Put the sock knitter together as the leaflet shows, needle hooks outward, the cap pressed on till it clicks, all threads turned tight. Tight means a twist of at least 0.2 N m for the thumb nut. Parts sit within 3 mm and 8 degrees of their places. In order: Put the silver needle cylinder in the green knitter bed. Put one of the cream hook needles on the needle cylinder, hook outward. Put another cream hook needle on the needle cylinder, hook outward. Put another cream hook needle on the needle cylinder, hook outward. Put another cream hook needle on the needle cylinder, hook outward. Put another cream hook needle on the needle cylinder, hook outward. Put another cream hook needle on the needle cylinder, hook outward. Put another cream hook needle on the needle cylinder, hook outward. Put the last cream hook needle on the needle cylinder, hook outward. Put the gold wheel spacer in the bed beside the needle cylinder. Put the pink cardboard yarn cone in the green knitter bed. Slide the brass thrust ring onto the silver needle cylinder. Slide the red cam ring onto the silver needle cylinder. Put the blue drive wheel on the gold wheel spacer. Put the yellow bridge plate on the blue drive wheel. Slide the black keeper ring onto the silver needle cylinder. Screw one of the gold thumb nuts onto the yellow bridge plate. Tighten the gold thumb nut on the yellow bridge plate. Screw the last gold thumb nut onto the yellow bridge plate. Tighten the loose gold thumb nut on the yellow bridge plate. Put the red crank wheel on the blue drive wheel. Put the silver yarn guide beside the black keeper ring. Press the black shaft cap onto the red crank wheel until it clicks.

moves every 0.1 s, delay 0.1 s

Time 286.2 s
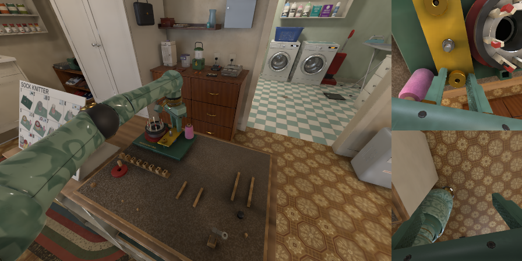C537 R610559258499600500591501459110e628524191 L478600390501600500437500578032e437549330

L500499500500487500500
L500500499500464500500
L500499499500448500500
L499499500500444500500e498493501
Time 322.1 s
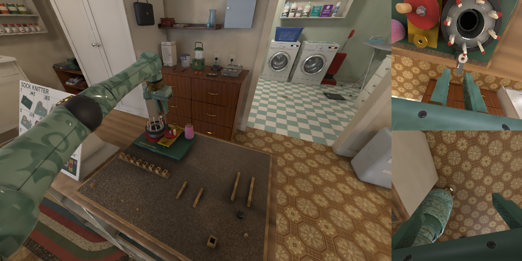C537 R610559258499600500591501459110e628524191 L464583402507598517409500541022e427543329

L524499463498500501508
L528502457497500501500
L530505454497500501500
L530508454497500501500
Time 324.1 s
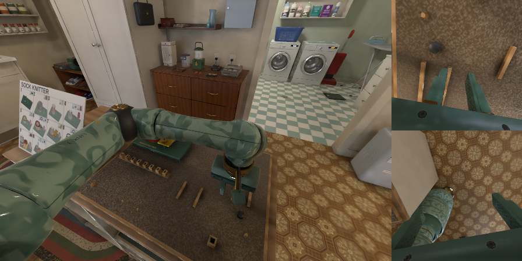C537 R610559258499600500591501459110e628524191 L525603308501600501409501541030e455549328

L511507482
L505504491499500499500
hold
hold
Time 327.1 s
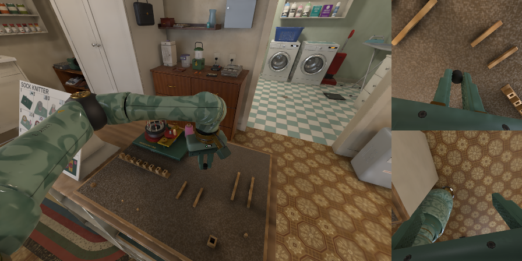C537 R610559258499600500591501459110e628524191 L505597334501600499403501474017e434542330

L469490539500478500500
L469490539500478501500
L469490540501477501500
L470490540501477500500
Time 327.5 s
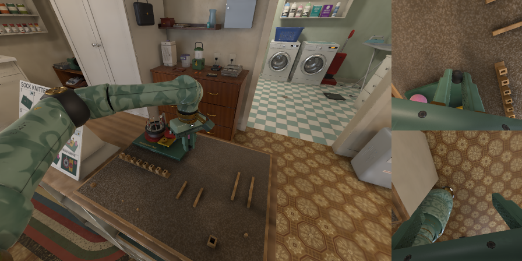C537 R610559258499600500591501459110e628524191 L492592352501600499418500442017e424538328

L470490539501477500500
L470491539501478500500
L472493537501479500500
L476498531501482501500
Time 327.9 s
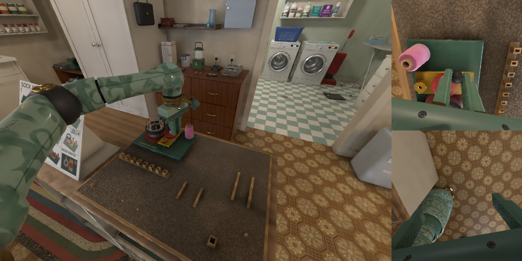C537 R610559258499600500591501459110e628524191 L477588372501600500447500415017e420536327

L482503522501487501500
L491508512500493500500
L497511505500497500500
L500508501
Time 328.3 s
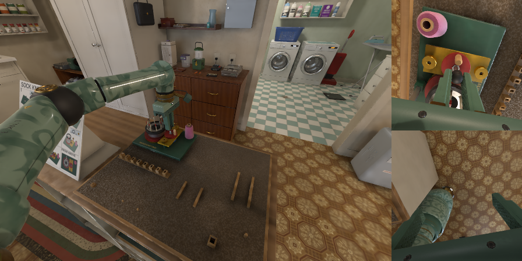C537 R610559258499600500591501459110e628524191 L472591379501600500458500409017e420537327

hold
hold
hold
L499501500
L499503500
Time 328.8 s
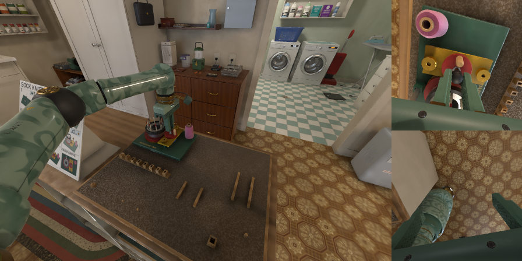C537 R610559258499600500591501459110e628524191 L472592379500600500459500409017e421538327

L500505500
L500505499
L500503499
hold
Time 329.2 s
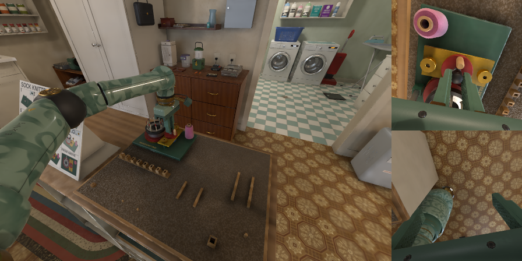C537 R610559258499600500591501459110e628524191 L472595379500600500458500409017e421539327

hold
L500502500
L500504500
L500504499
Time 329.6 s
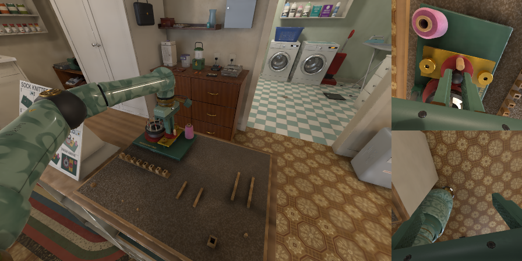C537 R610559258499600500591501459110e628524191 L472596379500600500459500409017e421539327

L499504499
L499506499
L499508499
L499508500
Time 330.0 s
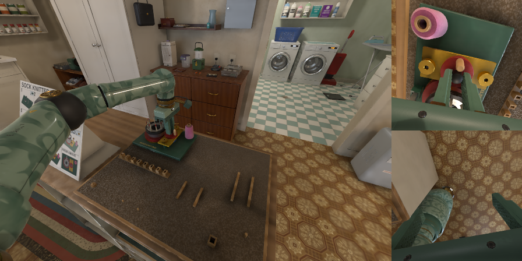C537 R610559258499600500591501459110e628524192 L472596379501600501459501409017e420540328

hold
hold
L499504500
L499501500
L499499500
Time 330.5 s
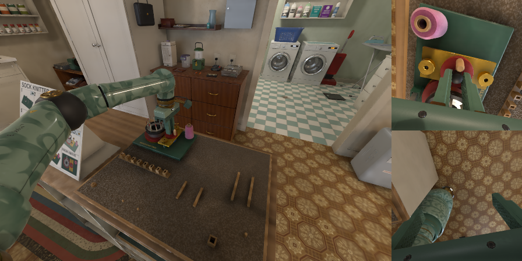C537 R610559258499600500591501459110e628524192 L472596379501600500459501409017e421540328

L499498500
L500497500
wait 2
L499497500501500500511
hold
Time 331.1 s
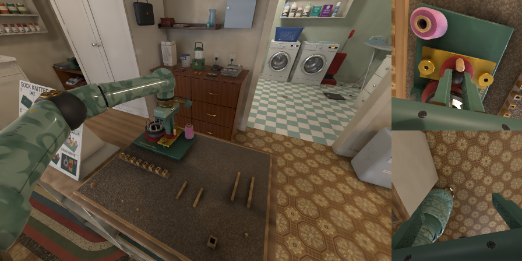C537 R610559258499600500591501459110e628524191 L472596379500600500459500409017e421540327

hold
L500500499
L500495499
L500485499
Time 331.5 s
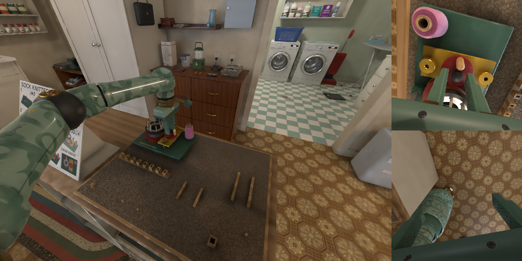C537 R610559258499600500591501459110e628524191 L472595379501600501459501409028e420539327

L497477495
L493474488
L486471479499500500540
L480469469499500500540
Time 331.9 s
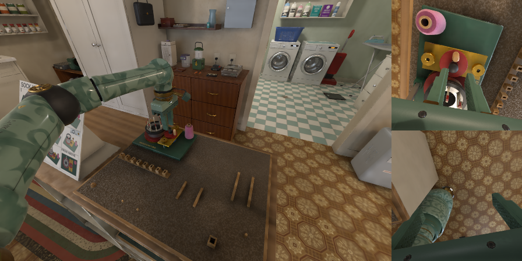C537 R610559258499600500591501459110e628524191 L471587377500600501459501409028e417535326

L477469463499500500540
L477471463499500500540
L481476469499500500540
L487483478
